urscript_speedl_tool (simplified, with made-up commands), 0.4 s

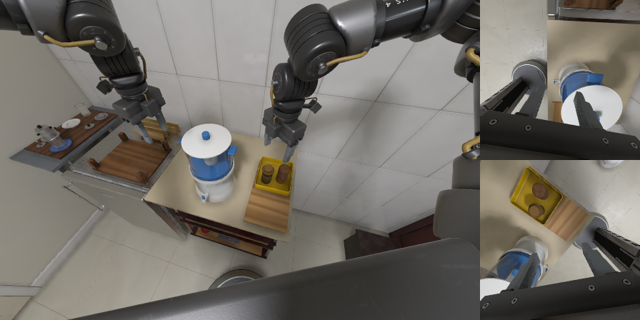R 113 364 347, 0 100 0, 55 0 -84, 76. L -256 326 383, 1 100 1, 45 -1 89, 52. Base. Head -10 50. Camera 731, 0 77 64, 100 0 0

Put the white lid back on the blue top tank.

right: speedl(in_tool([0.000, 0.000, 0.000, 0.00, 0.00, 0.00]), a=5)
right: rq_move(78)
left: speedl(in_tool([0.017, -0.024, -0.003, 0.00, 0.00, 0.00]), a=5)
left: rq_move(133)
set_base([0.000, 0.000, 0.000])
set_head([0.00, 0.00])
